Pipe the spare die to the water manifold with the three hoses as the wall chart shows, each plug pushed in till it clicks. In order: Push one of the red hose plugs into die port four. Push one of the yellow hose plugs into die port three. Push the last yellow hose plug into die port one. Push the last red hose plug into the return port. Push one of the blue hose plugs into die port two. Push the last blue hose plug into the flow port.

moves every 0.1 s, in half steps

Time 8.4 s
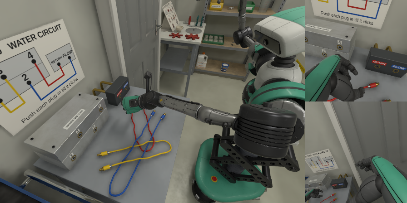C543 R569530482445553435418482555096t515488623i521606624m504606625r487607622l472604602e649587510 L470625384491573568599498516020t515477624i515428625m506457574r490460566l479461559e553561298

L485552527498502504500
L491528514
L496510506
hold
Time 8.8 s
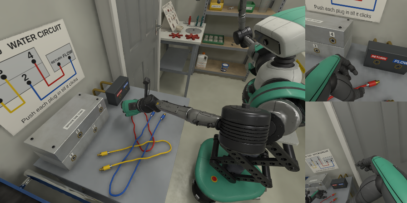C543 R569530482445553435418482555096t515488623i521606624m504606625r487607622l472604602e649588510 L468634388490574567599500515020t515477624i515428625m506457574r490460566l479461559e549566301

hold
hold
hold
L497506516
L496514532
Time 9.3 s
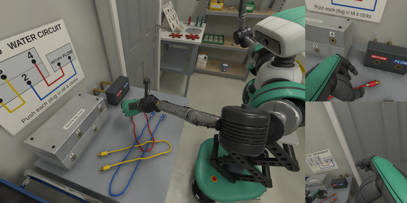C543 R569530481445553435418482555096t515488623i521606624m504606625r487607622l472604602e649588510 L467634389490573567599500515020t515477624i515428625m506457574r490460566l479461559e548566302

L494526544
L494530546
L494534540
L496532530
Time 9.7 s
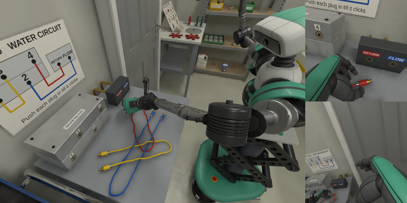C543 R569530482445553435418482555096t515488623i521606624m504606625r487607622l472604602e649588510 L466640399490574567599500515020t515477624i515428625m506457574r490460566l479461559e543570309

L499526516
L500516506
L500508500
hold
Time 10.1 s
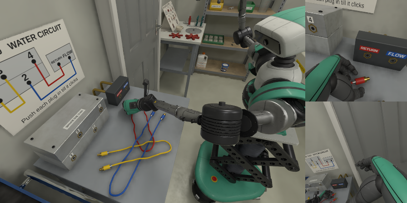C543 R569530482445553435418482555096t515488623i521606624m504606625r487607622l472604602e649588510 L466644401490574567599500515020t515477624i515428625m506457574r490460566l479461559e541573311

L500500498500498500500
Lt500501500
hold
hold
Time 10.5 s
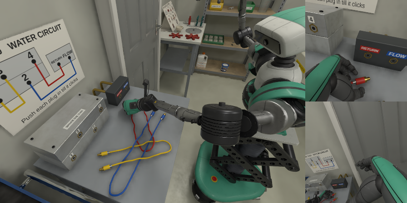C543 R569530482445553435418482555096t515488623i521606624m504606625r487607622l472604602e649588510 L466644401490574567599500516020t515477624i515428625m506457574r490460566l479461559e541574311

L500502500
L500506500
hold
hold
